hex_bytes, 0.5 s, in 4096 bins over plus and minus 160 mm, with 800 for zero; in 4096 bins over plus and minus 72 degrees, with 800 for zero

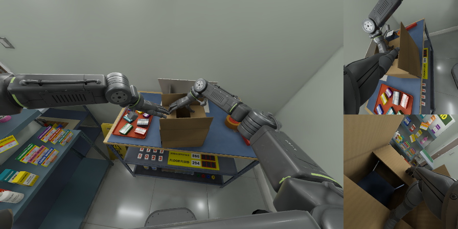R 59 510 478, -1 100 0, -100 -1 -6, 81, tips 12 -31 88, 18 110 90, 3 111 90, -11 111 88, -26 106 69. L -89 384 312, -12 99 -8, -81 -14 -57, 25, tips 47 -88 62, 23 -121 81, 4 -129 86, -15 -121 82, -33 -101 74. Base. Head -5 47. Camera 1563, 0 73 68, 100 0 0

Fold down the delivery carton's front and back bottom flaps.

8027FC80080080080000080980181280080080080A7F38118008008008008008009BD6AA9E479582F6DFB0C800800800800800800800800800800800800800800800800800800800800
